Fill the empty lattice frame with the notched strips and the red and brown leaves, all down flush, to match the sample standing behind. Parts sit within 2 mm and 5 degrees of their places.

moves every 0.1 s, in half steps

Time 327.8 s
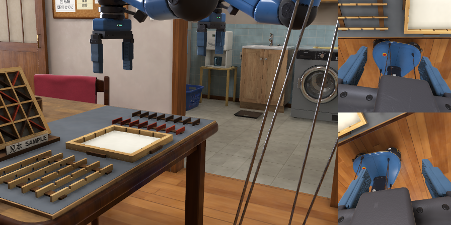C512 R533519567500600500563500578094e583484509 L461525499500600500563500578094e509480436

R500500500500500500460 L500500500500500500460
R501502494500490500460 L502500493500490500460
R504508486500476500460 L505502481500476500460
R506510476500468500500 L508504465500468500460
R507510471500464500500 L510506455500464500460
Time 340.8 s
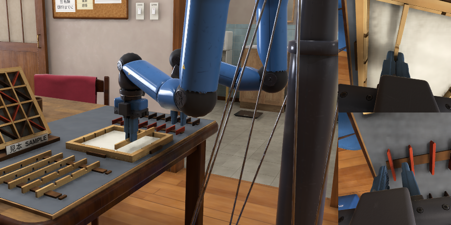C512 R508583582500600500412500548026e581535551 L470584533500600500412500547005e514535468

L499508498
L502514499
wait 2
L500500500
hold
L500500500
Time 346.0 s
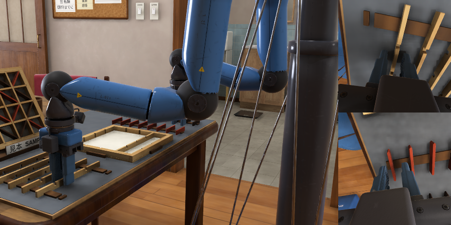C512 R508583582500600500412500548026e581535551 L434589466500600500412500547026e514535461

hold
L500500500500500500474
hold
hold
hold
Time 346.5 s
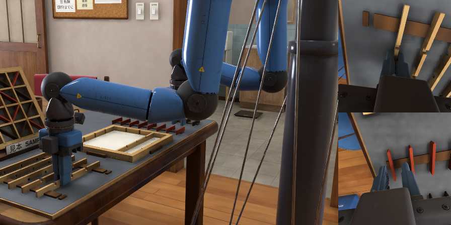C512 R508583582500600500412500548026e581535551 L434590466500600500412500547005e514535461

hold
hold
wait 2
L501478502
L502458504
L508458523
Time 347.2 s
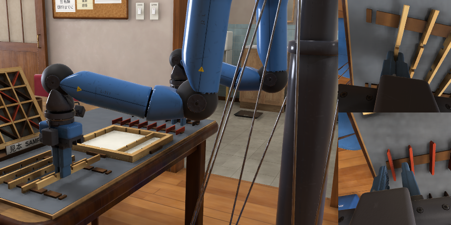C512 R508583582500600500412500548026e581535551 L435584467500600500412500547005e514535461

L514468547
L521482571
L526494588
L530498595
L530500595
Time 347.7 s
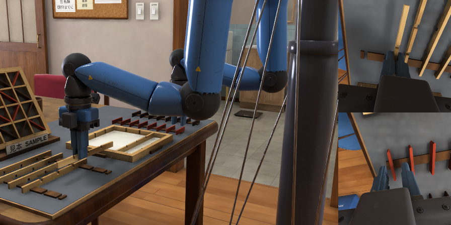C512 R508583582500600500412500548026e581535551 L442580489500600499412500547006e516536462

L530500595
L528500596
L528500596
L528500596
L528500596
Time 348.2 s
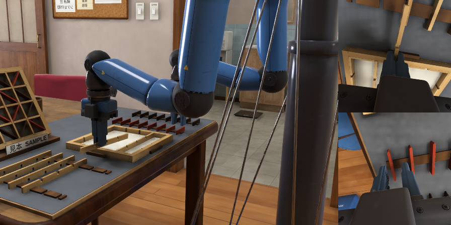C512 R508583582500600500412500548026e581535551 L450581515500600499412500547005e512535466

L528500596
L528506596
L528510592
L521512571
L512510546
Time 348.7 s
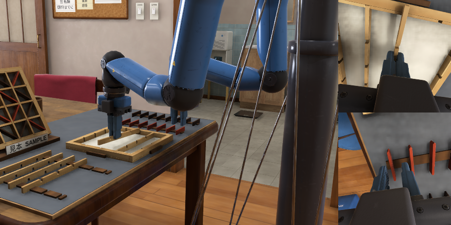C512 R508583583500600500412500548026e581535551 L457583538500600500412500547005e507534476

L505506522
hold
hold
hold
hold
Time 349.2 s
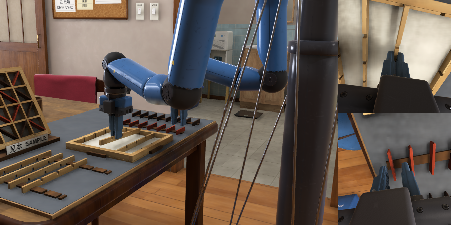C512 R508583582500600500412500548026e581535551 L457583540500600500412500547005e506533477

L500504500504500498500
L502508499505500497500
L502510499507500496500
L500510500507500496500
L500508500505500497500
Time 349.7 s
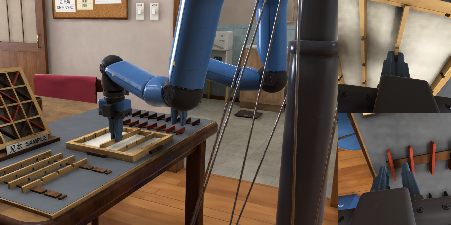C512 R508583582500600500412500548026e581535551 L457586540503600505412500547005e507534476

hold
hold
hold
L500504500
L500508500
L500510500
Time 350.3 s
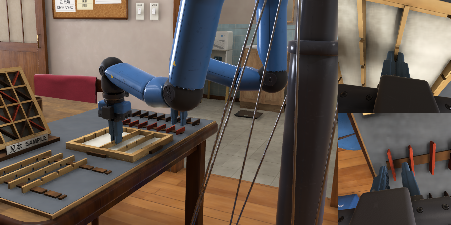C512 R508583582500600500412500548026e581535551 L457587540503600506412500547005e507534475

L500510500
hold
hold
L500502500500500500521
hold
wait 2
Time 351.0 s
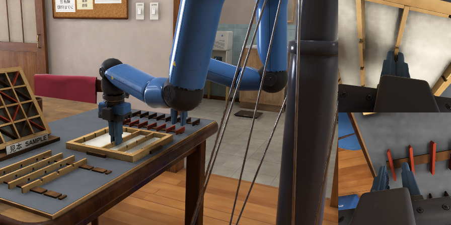C512 R508583582500600500412500548026e581535551 L457588540503600506412500547005e507534475

hold
hold
hold
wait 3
L502478499
L500458496
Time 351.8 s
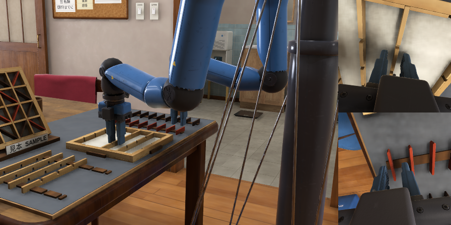C512 R508583582500600500412500548026e581535551 L457588540503600506412500547026e507534475

L492462482
L483476461498500501500
L473490439496500502500
L465498424
L462500418496500502500
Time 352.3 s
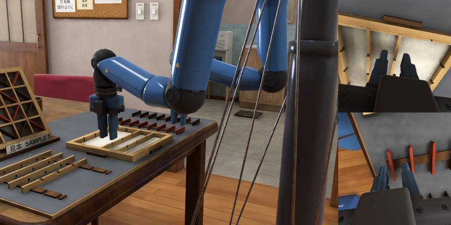C512 R508583582500600500412500548026e581535551 L451580527502600505412500547026e508534471

L464500419
L464500419496500502500
L466502418
L464500419496500502500
L464502422
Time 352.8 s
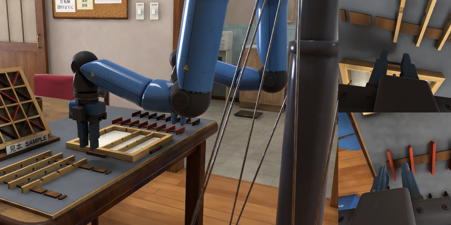C512 R508583582500600500412500548026e581535551 L441580504501600503412500547026e510535466

L473506439496500500500
L483510461
L492506482496500502500
hold
hold
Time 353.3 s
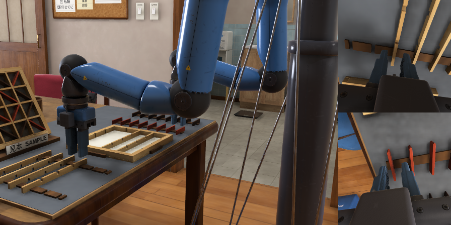C512 R508583582500600500412500548026e581535551 L437582495500600500412500547026e510535465

hold
L490504482
L480510463
L471512447
L464510435
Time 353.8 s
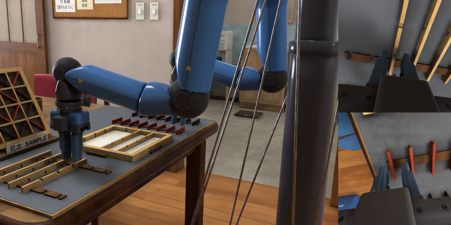C512 R508583582500600500412500548026e581535551 L433584487500600500412500547026e509535464

L462506427
L464506431
L473514447
L482522467
L491520484
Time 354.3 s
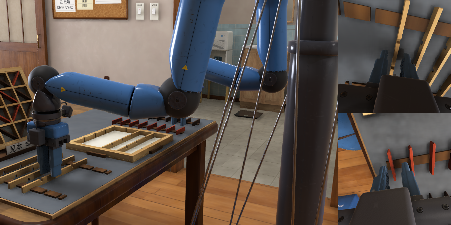C512 R508583582500600500412500548026e581535551 L425588472500600501412500547026e504534463

L498514496
hold
hold
L500500500500500500474
hold
hold
